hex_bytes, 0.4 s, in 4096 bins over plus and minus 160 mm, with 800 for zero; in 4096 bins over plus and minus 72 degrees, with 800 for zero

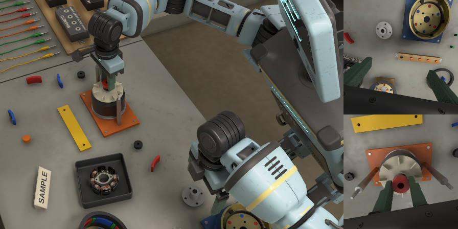R -117 898 868, 0 100 1, -61 -1 80, 30. L 147 811 467, -1 100 0, 41 1 -91, 110. Base. Camera 1029, 7 76 64, 100 -9 0

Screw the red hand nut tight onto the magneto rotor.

802806801809805D59DB8800800800800800800000800800800
